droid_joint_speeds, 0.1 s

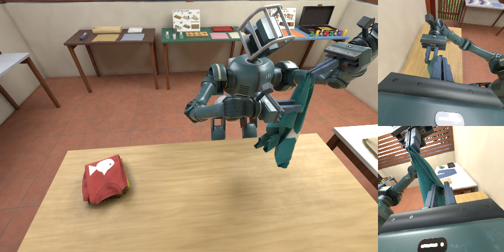R joints 85 31 -41 68 -44 72 -47, 540 -83 493, -1 100 -3, 100 1 1, 17. L joints 114 12 -50 52 -65 86 -35, 494 -29 583, 9 -86 -50, -99 -1 -17, 2. Torso joints 345. Base. Camera 956 -481 842, -71 8 -70, 11 99 1

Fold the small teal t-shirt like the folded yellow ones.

[-0.01, 0.01, 0.00, 0.03, 0.00, -0.01, 0.01, 0.85, 0.00, 0.00, 0.00, 0.00, 0.00, 0.00, 0.00, 0.96, 0.000, 0.000, 0.000, 0.00]
